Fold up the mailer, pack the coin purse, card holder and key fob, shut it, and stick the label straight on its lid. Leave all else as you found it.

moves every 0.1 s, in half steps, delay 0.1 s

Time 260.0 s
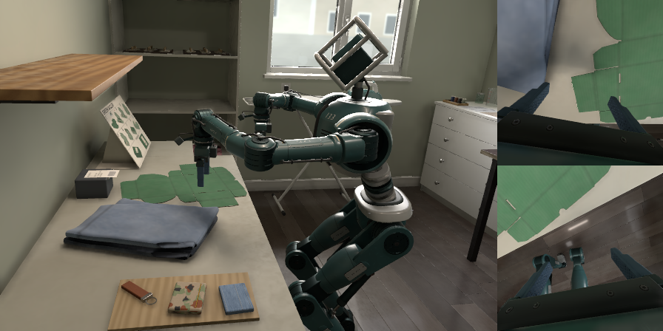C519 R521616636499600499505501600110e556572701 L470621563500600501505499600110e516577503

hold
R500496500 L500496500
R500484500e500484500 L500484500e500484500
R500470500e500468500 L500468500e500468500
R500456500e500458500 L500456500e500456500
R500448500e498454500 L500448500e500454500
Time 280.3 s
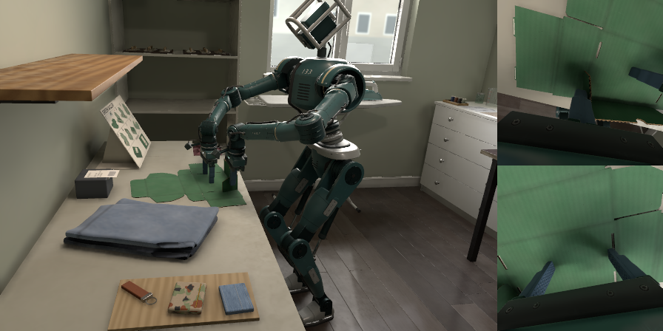C519 R466646630499600500466500594100e486571699 L491639600493599512468487594000e552569547

L496504566
L505502543
L502498514
L495478495
L488456486
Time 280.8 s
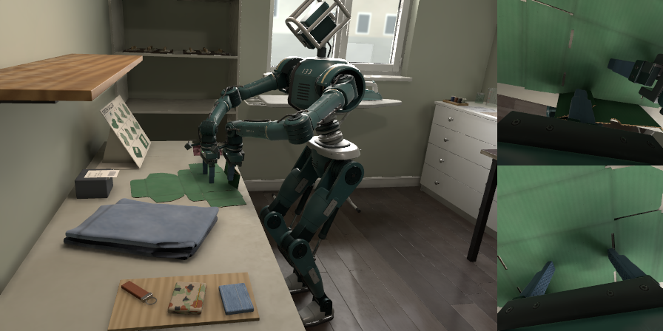C519 R466646630499600500466500594100e486571699 L491638609492599512468486594000e548569551

L484446484
R504526502500498498460 L482448486500500500540
R504504502498500498460 L475466493496500498540
R499480506498500498460 L470488498491500493540
R479460522500500500462 L467496504489500493540
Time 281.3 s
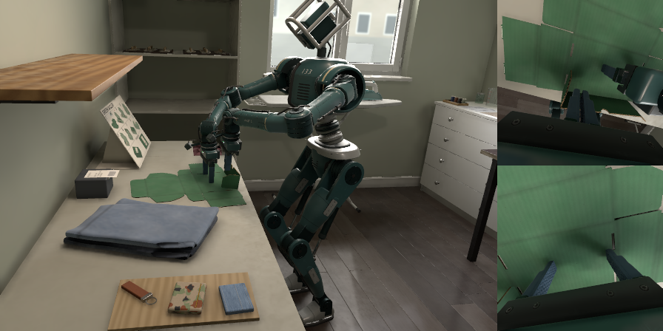C519 R466645630500600500466500594084e485570700 L486626606493599510468488594013e544564552

R455456543 L469496506489500493540
R439472551496500500500 L469498504489500493540
R432488550494500497500 L471506505491500495540
R428496548492500497500e494490530 L478538512494500497540
R428498546492502497500 L487572521496500500536
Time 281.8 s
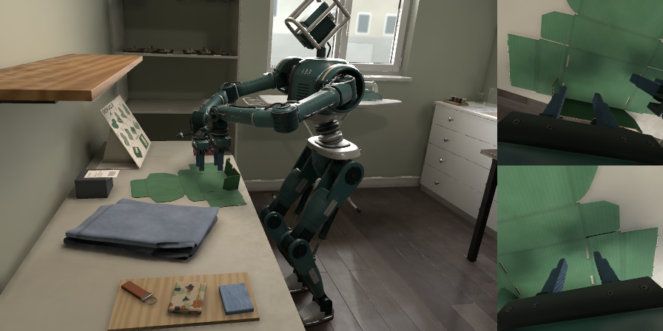C519 R452637641501600497466503594050e482566710 L478626608500600501467499595058e536564561

R426500547494502497500 L493586523e488534533
R432502544494502497500 L494578519
R458500527 L497560510
R485500510 L500542504
L500530500
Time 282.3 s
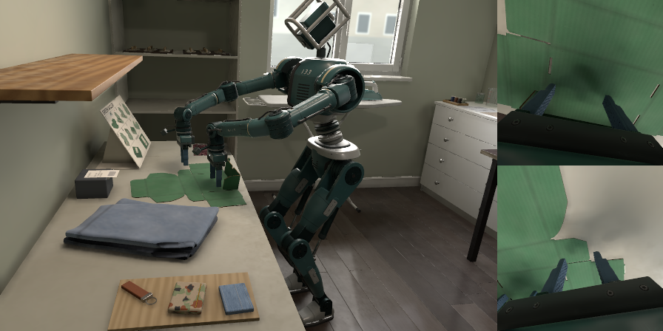C519 R437637651503600492468509594050e482566712 L476645612500600499467501595090e534572568

L502528500
L502530500
hold
R498504498
hold
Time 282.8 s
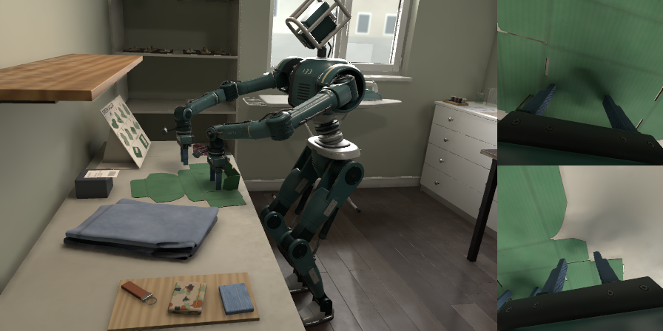C519 R438637651503600492468509594050e482566712 L476646612499600500467500595089e534573568

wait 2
R494504499
hold
R494506499
R496504500
hold
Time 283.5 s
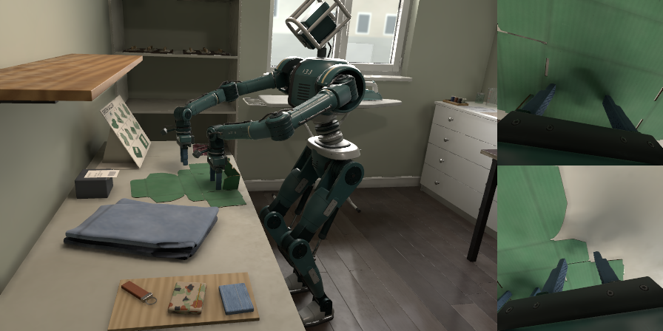C519 R437637651503600492468509594050e482566711 L476646612499600500467500595089e534573568

hold
R498528500
R498550500
R500550498
R501534494
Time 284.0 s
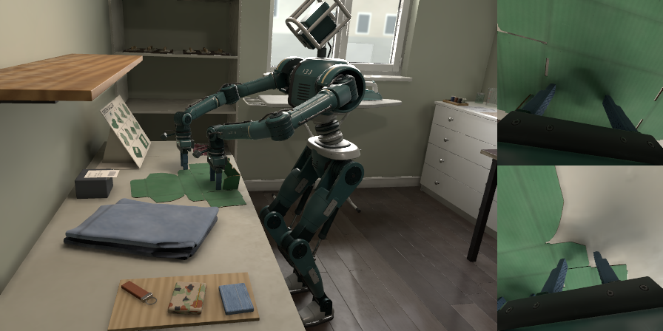C519 R437644651503600492468509594050e483570709 L476646612499600500467500595089e534573568

R501520488
R504510482
R504508480 L502530500
R504502482
R501494490
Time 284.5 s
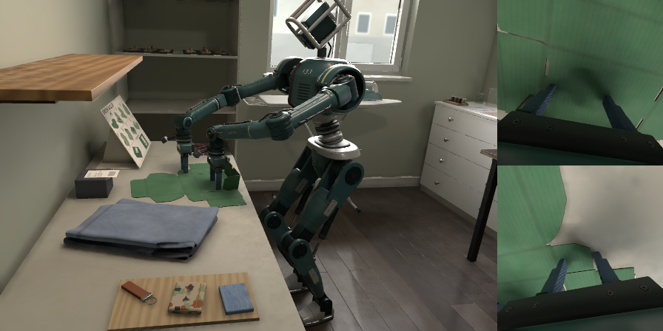C519 R438645648502600493468508594050e484571706 L476646612499600500467500595089e534573568

R499484494
R501474490
R502470486
R504468480e494478499
R505466472e495476493
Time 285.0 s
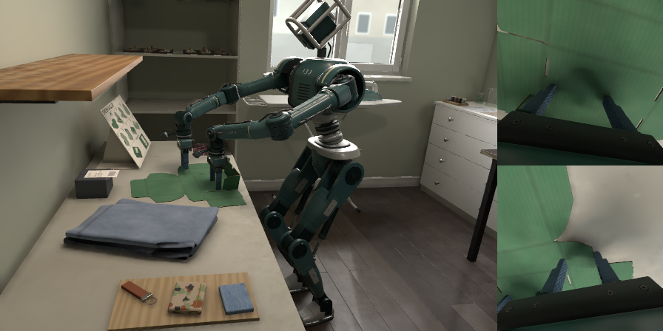C519 R438638647502600493468508594051e483567707 L476646612499600500467500595089e534573568

R508468465
R511472459
R511482455
R514490449496500500500
R514502449
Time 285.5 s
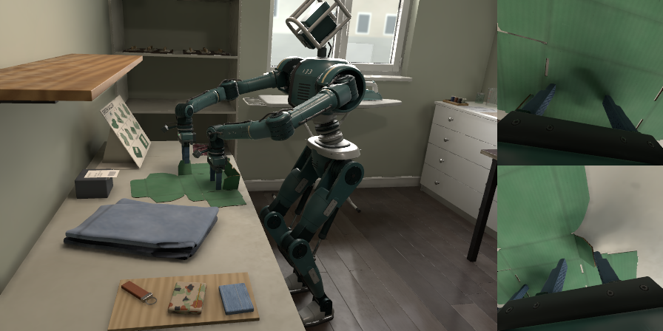C519 R442629637502600493469507595051e482563702 L476646612499600500467500595089e534573568

R512516453496498498489
R502536468
R488558482
R468576496
R454590513502502500471
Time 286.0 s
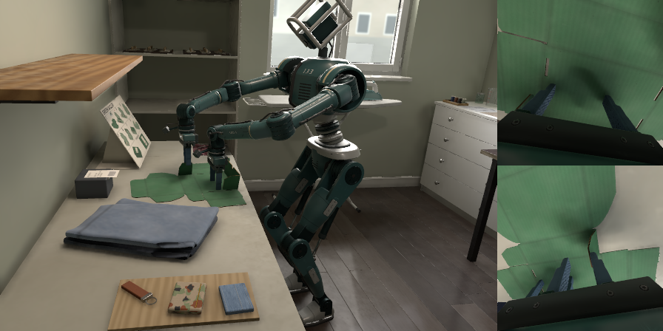C519 R440637631503600493468508595035e486565691 L476646612499600500467500594089e534573569

R470558515502500500500
R483514520507498505500
R485512528509498505500
R487516523508500503486
R493516511506500501500
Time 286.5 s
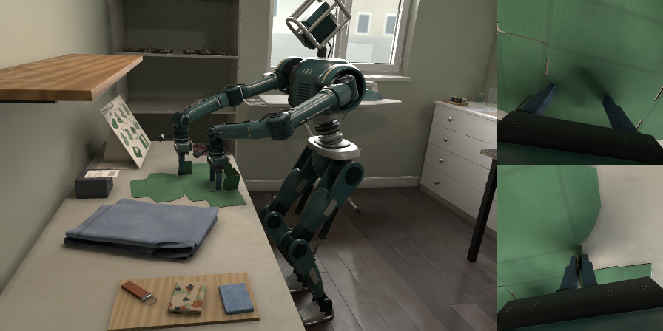C519 R436640637500600499468501595003e488567688 L476646612499600500467500594089e534573568

R498512502
hold
hold
hold
R502506502500498498505
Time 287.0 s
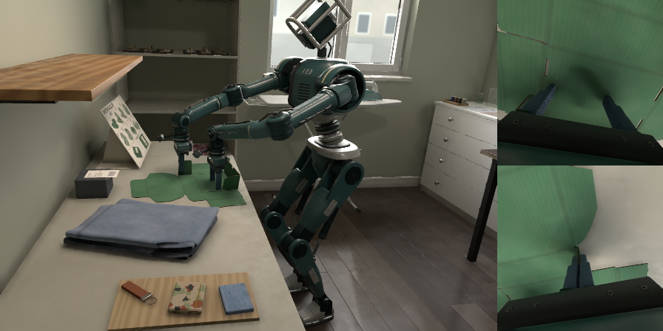C519 R436640637500600500468500595002e488567687 L476646612499600500467500594089e534573568

R509500505500498500500
R519492508500500502500
R529484510500500502500e479486560
R539482511498498502500e480484564
R547482510498496502505e485484561
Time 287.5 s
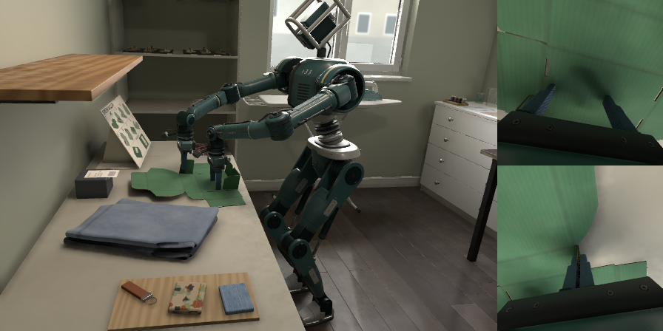C519 R440637639493600498470500595003e483565701 L476646613499600500469499595089e534573568

R555490513498496504500
R559500511498496504500
R563512512498496502500
R561526511498494502500
R559538511498494502500
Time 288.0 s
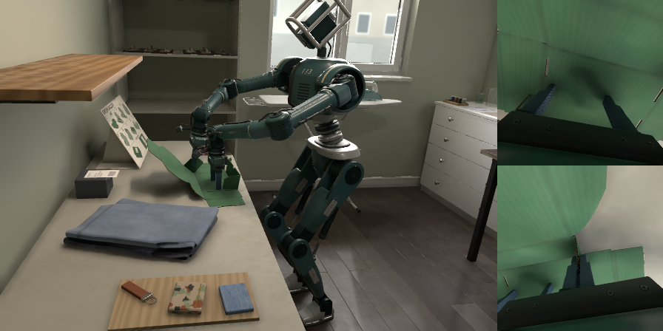C519 R451635643480598493470500595003e481564715 L476646613499600500469499595089e534572568

R553544508500496502500
R538540505500496496500
hold
hold
hold
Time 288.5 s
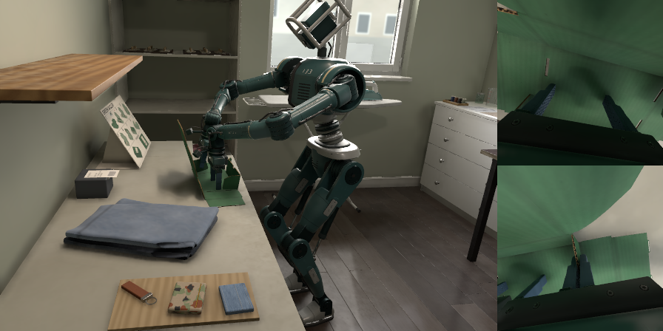C519 R456639645478597493469500595003e482566719 L476646613499600500469499595089e534573568

hold
R525536497501516494500
R538554499502532496500e506524481
R536562498501524494505
R520556500 L501522494498496498460
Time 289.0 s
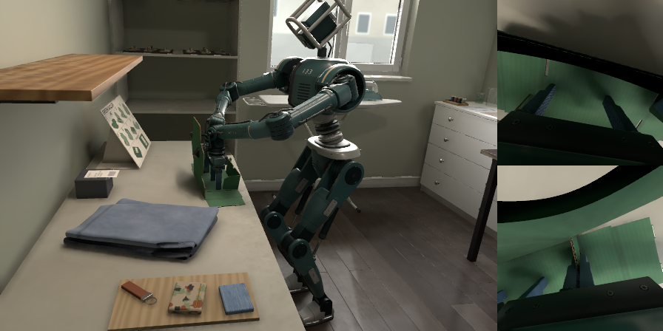C519 R460643644475597496485500599003e483568717 L476646613499600500469499595089e534573568

R514550504 L501482492500496498460
L501436488500496498460
L498402486500498500460e500448470
L503406476502498502460e509446461
L508440451517496512460
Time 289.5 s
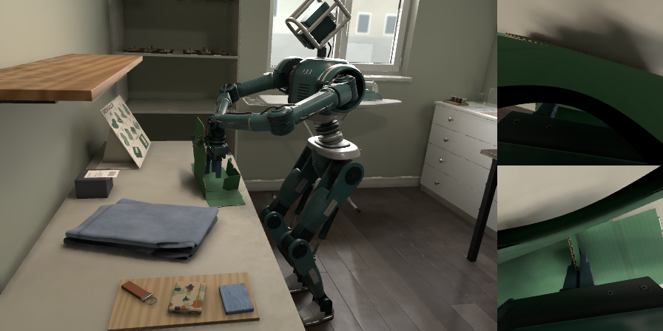C519 R461645644477597496485500599003e483569716 L477630609499600501468499595052e535564562

L513472425532496522460
L517494407539498527460
L518502403539498529466
L518504401539496529500
L520504402539496529500
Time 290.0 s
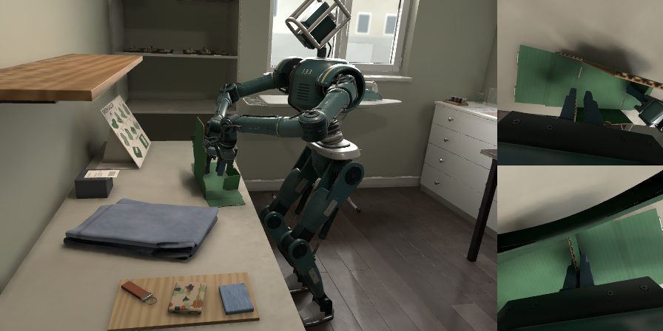C519 R461645644477597496485500599002e483569716 L482625584472589535471457585002e565566540

L518504399539496529500
L515504405537496527500
L509504441522498517500
L502502480507500507500
L496502500
